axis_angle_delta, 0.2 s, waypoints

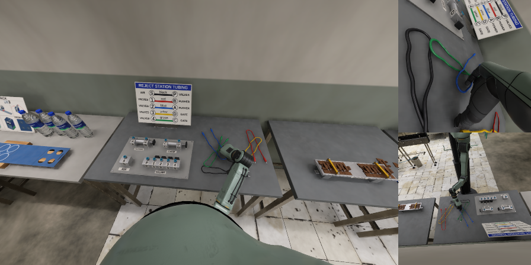R 521 -332 15, 16 -32 -93, 94 35 4, 62, tips 10 -2 147, 19 105 149, 8 53 90, -13 48 80. Base. Head -15 48. Camera 105 -18 799, 65 -17 -74, -26 -97 0

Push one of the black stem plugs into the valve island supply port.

position: -0.2 0.0 -0.3; rotation: 0.97 -0.23 -0.13 1.1; gripper: 0.1; thumb: 1.0 4.8 -0.4; index: 0.4 -4.0 -0.6; middle: 0.0 0.0 -0.3; ring: 0.0 0.0 -0.4
base: 0.0 0.0 0.0
